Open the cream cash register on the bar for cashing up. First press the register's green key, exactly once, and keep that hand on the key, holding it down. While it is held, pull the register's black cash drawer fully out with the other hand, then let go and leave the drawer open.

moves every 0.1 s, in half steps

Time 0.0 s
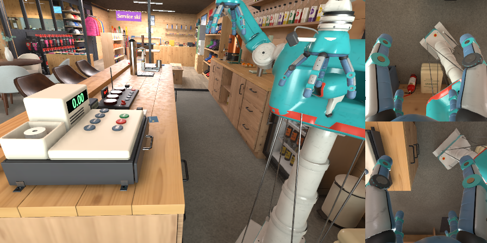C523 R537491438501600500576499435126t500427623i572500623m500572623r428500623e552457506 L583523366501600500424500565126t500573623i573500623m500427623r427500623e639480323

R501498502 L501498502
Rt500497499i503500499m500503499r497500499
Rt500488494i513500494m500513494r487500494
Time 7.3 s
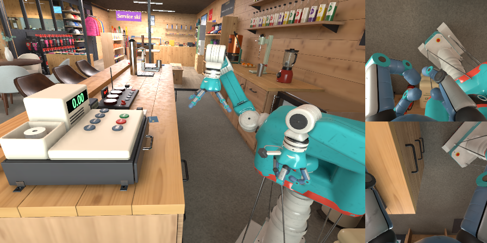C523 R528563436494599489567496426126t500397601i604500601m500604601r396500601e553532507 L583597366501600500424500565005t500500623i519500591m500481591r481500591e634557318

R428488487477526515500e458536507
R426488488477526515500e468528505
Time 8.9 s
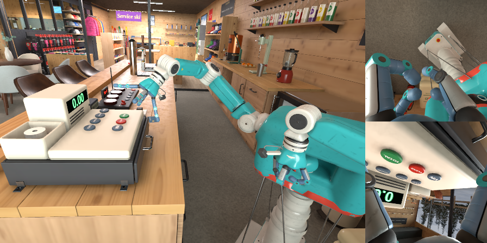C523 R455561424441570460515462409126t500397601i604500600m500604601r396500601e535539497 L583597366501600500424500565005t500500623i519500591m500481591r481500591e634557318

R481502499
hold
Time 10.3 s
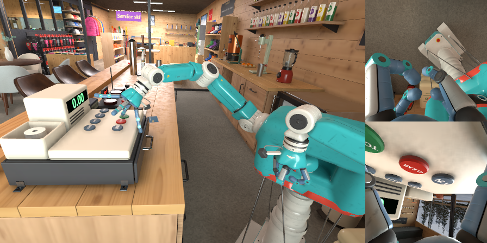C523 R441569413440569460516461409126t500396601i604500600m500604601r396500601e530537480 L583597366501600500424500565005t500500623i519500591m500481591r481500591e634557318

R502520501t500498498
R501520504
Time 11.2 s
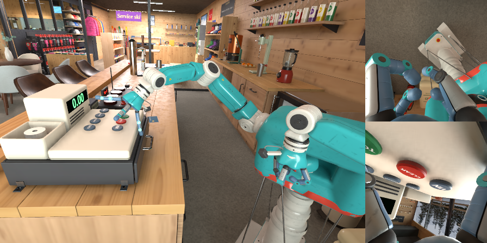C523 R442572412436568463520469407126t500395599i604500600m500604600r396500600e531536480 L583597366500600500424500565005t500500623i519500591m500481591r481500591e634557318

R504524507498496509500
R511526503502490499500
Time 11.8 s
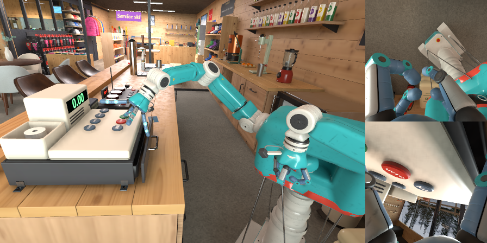C523 R450573410445572457535474410126t500395599i603500601m500604600r396500600e531537483 L583597366500600500424500565005t500500623i519500591m500481591r481500591e634557318

Ri504500495
Ri505500494
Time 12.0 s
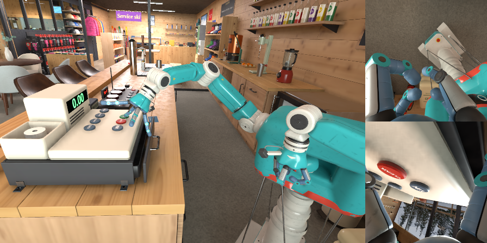C523 R451573409446573457537475411126t500395599i603500601m500604600r396500600e531537483 L583597366500600500424500565005t500500623i519500591m500481591r481500591e634557318

Ri505500494
Ri504500494
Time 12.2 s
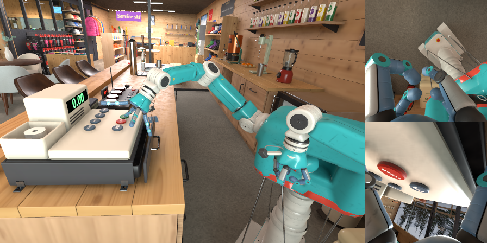C523 R451574410446573458537475410126t500395599i604500600m500604600r396500600e531537483 L583597366500600500424500565005t500500623i519500591m500481591r481500591e634557318

hold
R490518507493502498500i504500494
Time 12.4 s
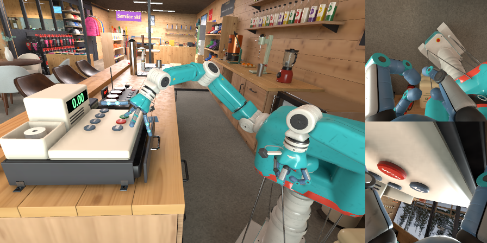C523 R451574410446573458537476410126t500395599i604500600m500604600r396500600e531537483 L583597366500600500424500565005t500500623i519500591m500481591r481500591e634557318

R484510509491508484500
R477502508488514480500i504500494
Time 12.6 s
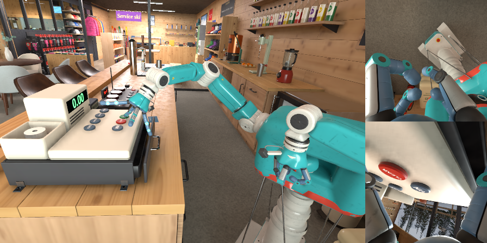C523 R450573410447574458536474410126t500395599i605500599m500604600r396500600e530537481 L583597366500600500424500565005t500500623i519500591m500481591r481500591e634557318

R469504509487524491500i502500497
R472510510491524507500i501500499
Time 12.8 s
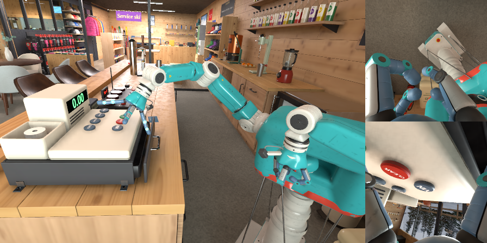C523 R447572410448576461525470408126t500395599i605500599m500604600r396500600e530536478 L583597366500600500424500565005t500500623i519500591m500481591r481500591e634557318

R487520512502512520500e507494510
R505526511506494521500i501500499e502506537 L496496501501498502500
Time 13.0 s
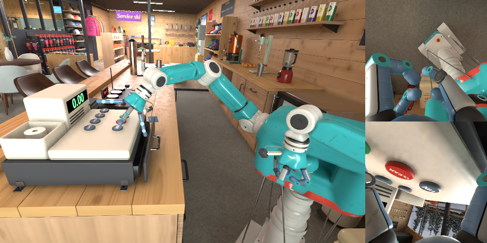C523 R446573410440572466523474406126t500395599i604500601m500604600r396500600e531535477 L583597366500600500424500565005t500500623i519500591m500481591r481500591e634557318

R520522513503476510500e491528558 L492492500505492505500
R527516515500466500500t500500499e486542568 L487490499510488507500
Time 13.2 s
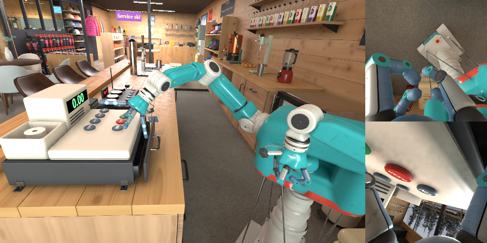C523 R448574411439570463532479407126t500395599i604500601m500604600r396500600e531536482 L582597366499600502423498563005t500500623i519500591m500481591r481500591e635557317

R530516519499464496500 L482488497514482513500
R523514514498474494500i503500496 L480486495516480514500
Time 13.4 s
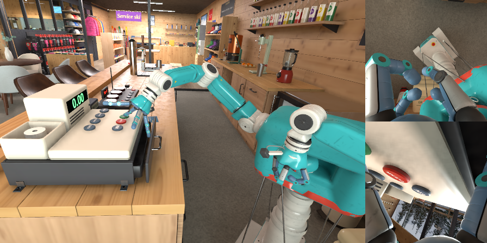C523 R451575412444571457544481412126t500396600i602500603m500604600r396500600e530540488 L580596365494600507419491558005t500500623i519500591m500481591r481500591e636558316

R500512506495498495500t500499498i504500495 L478486496516480514500
R479512498493522498500t500498497i505500494 L478486494517478516500
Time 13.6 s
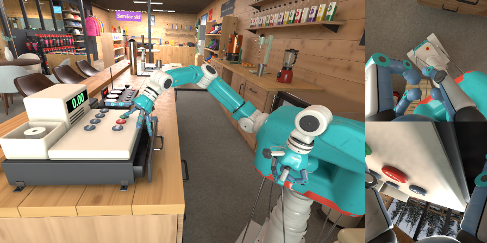C523 R452575412445571456546481413126t500396600i603500602m500604600r396500600e530541489 L578594365488598513416483551005t500500623i519500591m500481591r481500591e637559314

R470512496494532500500i503500496 L478486494517478516500
R473514499495526504500i501500498 L478486496517480516500
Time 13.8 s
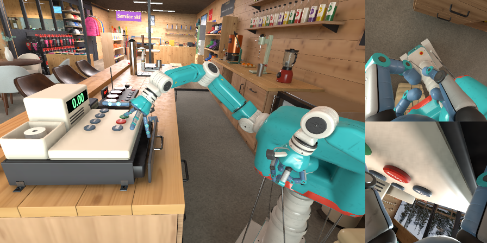C523 R449575411439570463535482408126t500395599i604500600m500604600r396500600e531537484 L575593364480596518413475542005t500500623i519500591m500481591r481500591e639560312

R489518505498508515500 L477486498517480516500
R508524508503490518500 L477486498516480514500
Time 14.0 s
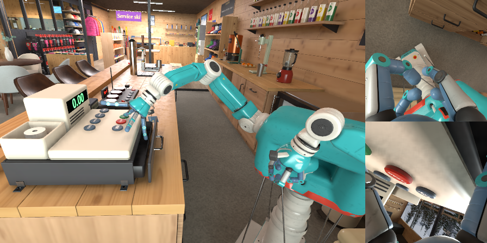C523 R448576411433567466533485407126t500395599i603500601m500604600r396500600e532535482 L573591364473594522412467533005t500500623i519500591m500481591r481500591e641562310

R518526512509478504500 L475486499516480514500
R516526514514476492500 L474486497517480516500
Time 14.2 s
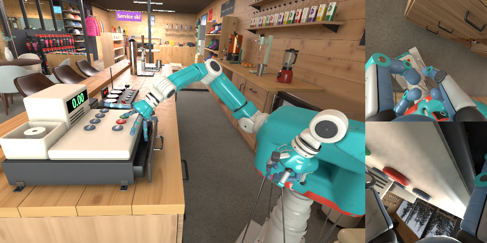C523 R450578411434566465540492409126t500395599i602500602m500604600r396500600e533535484 L570590364466591525411460524005t500500623i519500591m500481591r481500591e642563309

R512528513521482486500 L474488497519480515500
R510530512524488483500i506500493 L475488499519480515500
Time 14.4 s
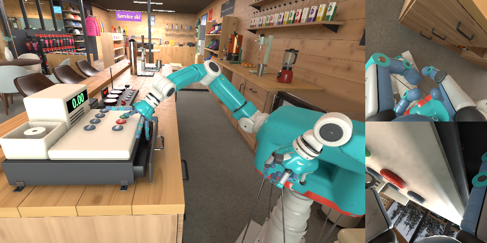C523 R452580412438571467547499412126t500395599i600500605m500604600r396500600e532536484 L567589363459587529413454514005t500500623i519500591m500481591r481500591e643565307

R508530512527490484500i507500491 L472488497517480516500
R508532514529490486500i508500490 L473486499517480518500
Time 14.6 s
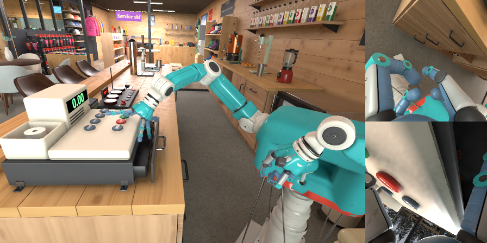C523 R453582413443577473550507414126t500395599i601500604m500604600r396500600e532535481 L564588363452582531415448504005t500500623i519500591m500481591r481500591e644566306

R507532517530490488500i508500490e486510481 L473486499517480518500
R507534519529490492500i508500490e485516490 L471488500517480516500
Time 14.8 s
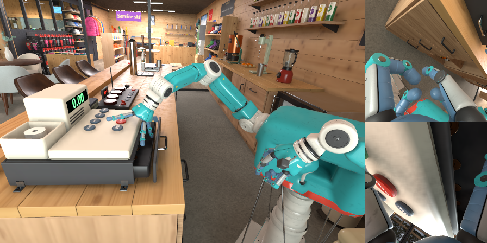C523 R454585414446582481554517417126t500395599i603500602m500604600r396500600e531535478 L561586362444576532419442494005t500500623i519500591m500481591r481500591e645568305

R508534521529488498500i507500490e487516499 L469490502519480515500
R511530524523482500500e488518518 L469490502519482517500
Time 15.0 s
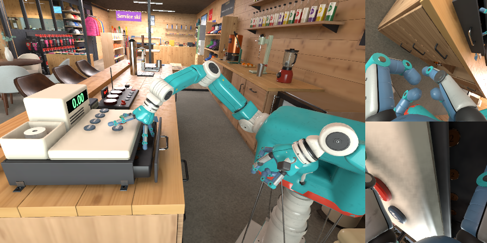C523 R454588416446583489557527422126t500395599i604500601m500604600r396500600e530536477 L557585362437570533423438484005t500500623i519500591m500481591r481500591e645570304

R517520524510474497500i507500490e491524548 L467490501517482518500
R522512527501468496500e492534569 L466488503517482518500
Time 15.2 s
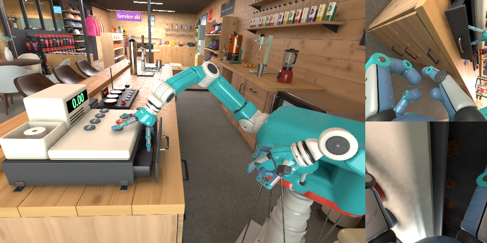C523 R456589417445583491561532428126t500395599i604500600m500604600r396500600e529538481 L554584362432565533427436477005t500500623i519500591m500481591r481500591e645572304

R523510529498466494500e491542573 L466490503517482518500
R525510528498464492500i503500496e493546571 L463492502517482518500
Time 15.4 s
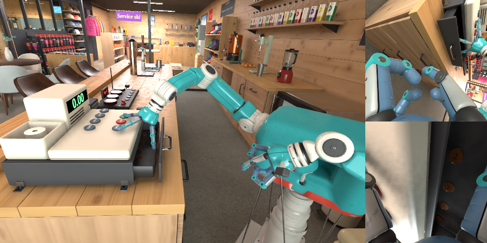C523 R458589419447583485570533437126t500395599i605500599m500603602r396500600e529541488 L550583362425558532433433467006t500500623i519500591m500481591r481500591e644574304

R523510529498464492500i501500499m500504496e490558569 L459492503518484520500
R521510529500464492500m500504494 L458492506518484520500
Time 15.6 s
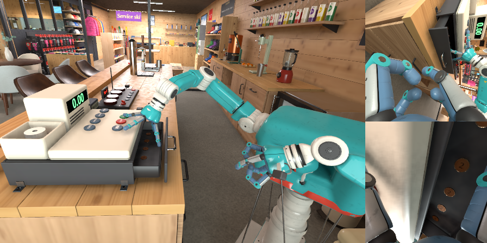C523 R461589423450584476580533450126t500395599i604500600m500602602r396500600e528546495 L545582363418549531442431457006t500500623i519500591m500481591r481500591e643577305

R521510531502466491500 L454494505518484520500
R521510531506468490500m500506492 L448496508519486522500
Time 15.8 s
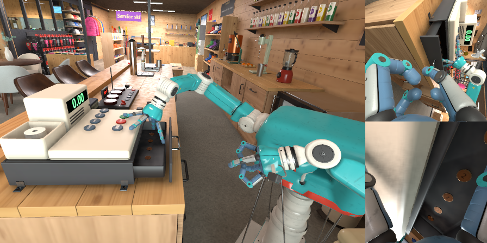C523 R462589425453584473584533458126t500395599i604500601m500603602r396500600e527554501 L541581363414542529448430450006t500500623i519500591m500481591r481500591e641581307

R519510532513472486500t500500499 L443498512519488522500
R519510530520476484500m500506491 L441500512517490522500
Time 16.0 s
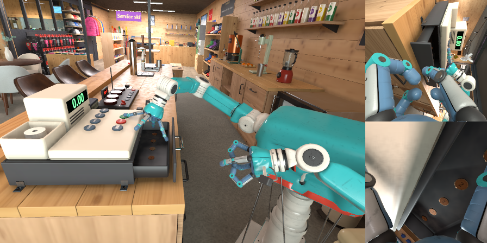C523 R464589428458586471589534470126t500395598i604500600m500602602r396500600e526558503 L535581364410533528457430443006t500500623i519500591m500481591r481500591e637586310

R517510531527480486500 L441502512512492521500
R514510529528484488500m500507490 L447504513509496518500
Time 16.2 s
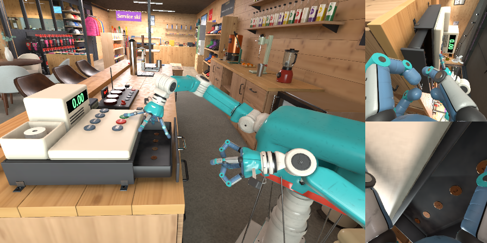C523 R465589431463589475592533481126t500395598i604500600m500603602r396500600e526556502 L528581365407524526464430438006t500500623i519500591m500481591r481500591e633592314

R511510526524486489500m500507490 L460504511506500515500e478524527
R510510520516490491500m500507490 L474502509503500510500
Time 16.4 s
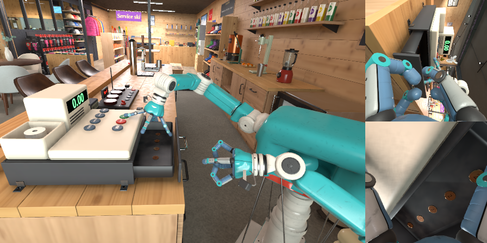C523 R466590434466593484594533491126t500395598i604500600m500604601r396500600e527553500 L522582366405516527470430435006t500500623i519500591m500481591r481500591e631594317

R508510514508496492500t500501500m500507490
Rt500501500 L499498502501500502500
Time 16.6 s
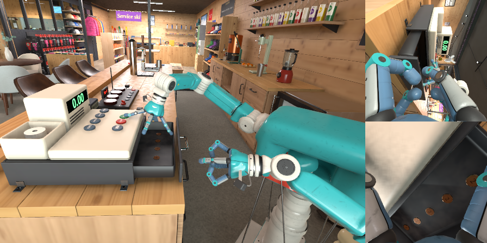C523 R466590435466593486594533494126t500395598i604500600m500605600r396500600e527552500 L520582367405515527471430435006t500500623i519500591m500481591r481500591e630595318

Rm500506490
hold
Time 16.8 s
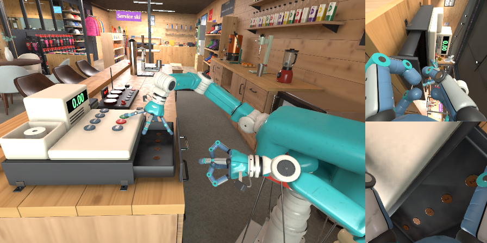C523 R466590435466593486594533495126t500395598i604500600m500605600r396500600e527552500 L520582367405514527472430434006t500500623i519500591m500481591r481500591e630595318

hold
hold
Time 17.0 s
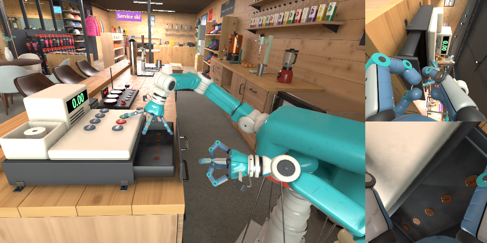C523 R466590435466593486594533495126t500395598i604500600m500605599r396500600e527552500 L520582367405514527472430435006t500500623i519500591m500481591r481500591e630595318

Rt500501501m500507490 L501494504
hold
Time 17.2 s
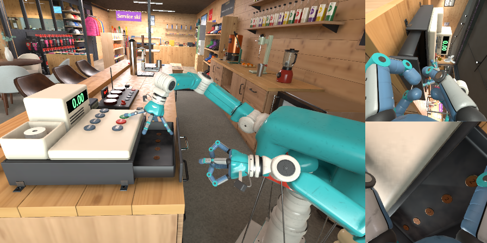C523 R466590435466593486594533495126t500395598i604500600m500605600r396500600e527552500 L520582367405514527472430435006t500500623i519500591m500481591r481500591e630595318

L501494504
Rm500507489
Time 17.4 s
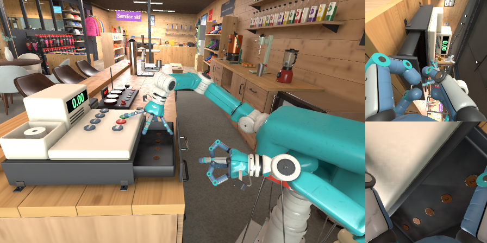C523 R466590435466593486594533495126t500395598i604500600m500604600r396500600e527552500 L520582367405514527472430435006t500500623i519500591m500481591r481500591e630595318

hold
Rm500507489 L499498502
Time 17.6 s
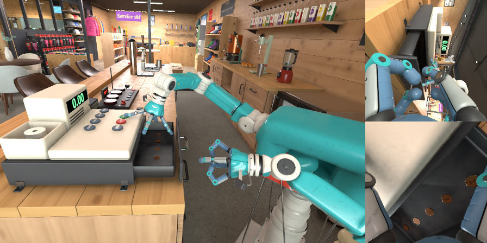C523 R466590435466593486594533495126t500395598i604500600m500605600r396500600e527552500 L520581367405514527472430435006t500500623i519500591m500481591r481500591e630595318

R507504502502508485500 L479502506
R508494498503516474500m500507488 L455506510
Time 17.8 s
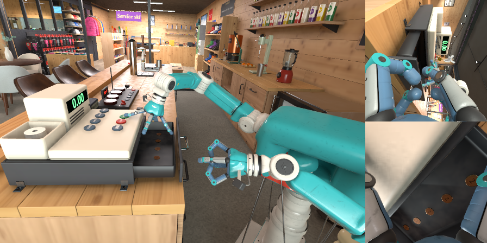C523 R467589434468594487595531493126t500395598i604500600m500605599r396500600e528549498 L518582368405514527472430435006t500500623i519500591m500481591r481500591e629595319

R509490493502520470500 L436510510
R506490492500520471500m500504494 L427512508
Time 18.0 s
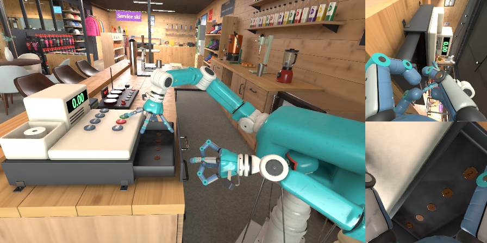C523 R467587433475596490596523488126t500395598i604500600m500605599r396500600e529543492 L511583368405514527472430434006t500500623i519500591m500481591r481500591e625593324

R503496497500516477500m500501498 L437514512
R502504501m500501499 L456516514e478476539
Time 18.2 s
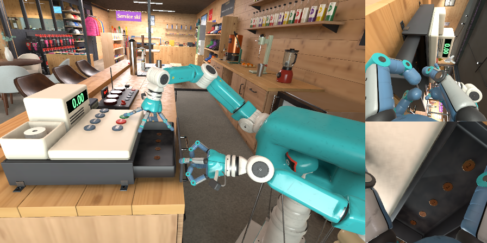C523 R468586432481598491597517483126t500395598i604500600m500605599r396500600e529540487 L504585369405514527472430435006t500500623i519500591m500481591r481500591e621590330

L474518520e485492529
Rt500501502m500501499 L490516524e491514521
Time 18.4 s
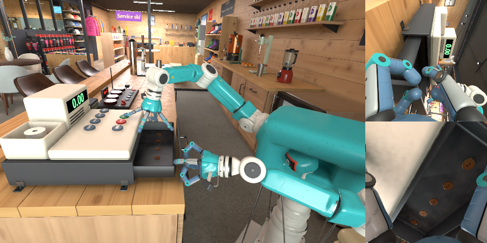C523 R468586431481598491597517482126t500395598i604500600m500604601r396500600e529540486 L501587371405514527472430435006t500500623i519500591m500481591r481500591e619588333

L498516523e494522516
L500512521e497516511
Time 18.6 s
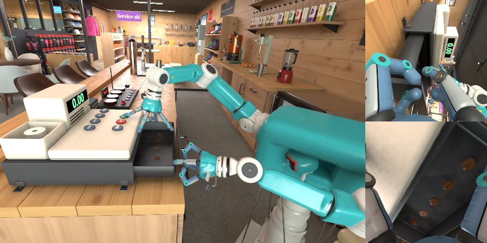C523 R468586431481598491597517482126t500395599i604500600m500604601r396500600e529540486 L500588373405514527472430435006t500500623i519500591m500481591r481500591e618591335

R504510507 L502506516e498514507
L507504510e502514499
